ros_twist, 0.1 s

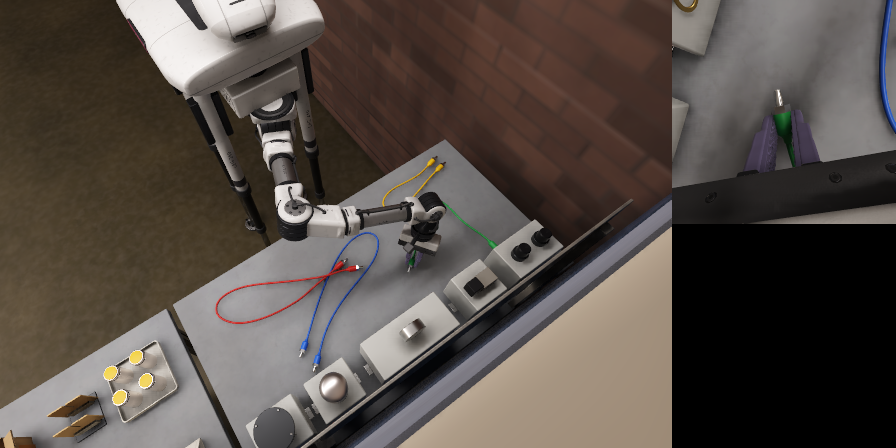R 765 134 39, 19 -28 -94, -83 -56 0, 16. Base. Camera 1042 -269 1177, -40 22 -89, 55 83 -5

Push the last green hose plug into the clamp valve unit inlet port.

twist: {linear: {x: 0.029, y: 0.073, z: 0.126}, angular: {x: 0.00, y: 0.00, z: 0.69}}
gripper: {position: 0.000}
cmd_vel: {linear: {x: 0.000, y: 0.000}, angular: {z: 0.00}}
